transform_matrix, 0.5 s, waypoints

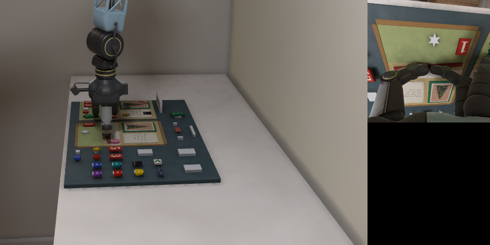R 502 194 872, 1 8 -100, 12 99 8, 1, tips 0 -12 157, 30 122 160, 0 12 160, -30 123 159. Camera 248 -1532 1542, 26 90 -34, 96 -27 3
matrix: -0.992 0.123 0.008 0.502 0.124 0.989 0.075 0.194 0.002 0.076 -0.997 0.872; gripper: 0.001; thumb: 0.000 -0.012 0.157; index: 0.030 0.122 0.160; middle: 0.000 0.012 0.160; ring: -0.030 0.123 0.159

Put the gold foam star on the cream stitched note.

matrix: -0.999 -0.040 -0.002 0.476 -0.040 0.998 0.054 0.119 0.000 0.054 -0.999 0.897; gripper: 0.025; thumb: 0.000 -0.025 0.158; index: 0.030 0.125 0.157; middle: 0.000 0.023 0.160; ring: -0.030 0.125 0.157
